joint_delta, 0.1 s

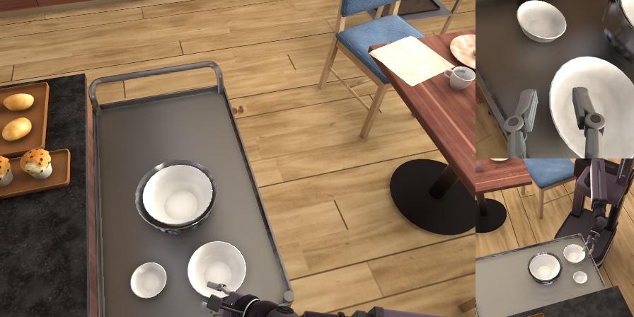R joints -24 9 2 -35 -39 -162, 665 196 939, 86 -2 -52, 19 -92 34, 32. Torso joints 540. Camera 491 375 1757, 30 -51 -80, -86 -51 0

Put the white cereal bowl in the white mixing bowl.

R500500500499500500500 T493
